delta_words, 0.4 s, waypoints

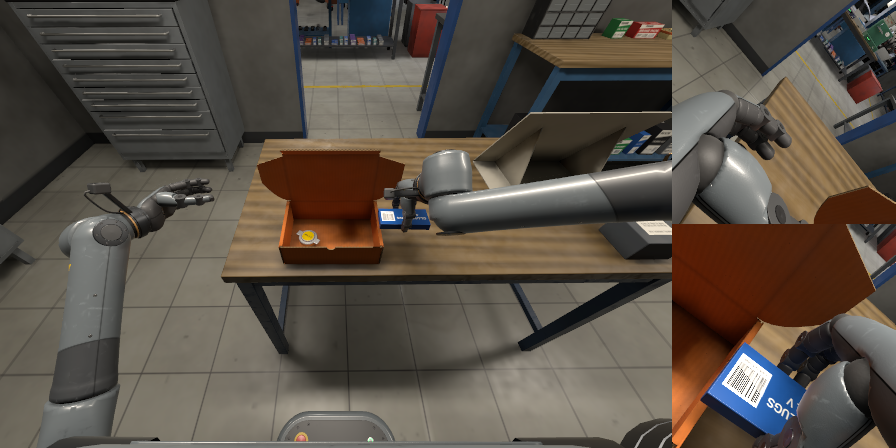R 164 461 429, 0 100 -6, -1 6 100, 51, tips 17 14 124, 27 81 125, 6 81 125, -16 81 121. L -308 401 453, 88 15 44, 47 -31 -83, 72, tips 16 -3 124, 28 -91 125, 6 -91 125, -17 -91 121. Base. Head 0 49. Camera 1390, 0 75 66, 100 0 0

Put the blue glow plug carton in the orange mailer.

R left 133 down 7 away 8 tipaway 3 close 15t501515498i499492499m500493499r500498500 L right 0 open 1t500499500i500500500m500499500r500500500 B500500500
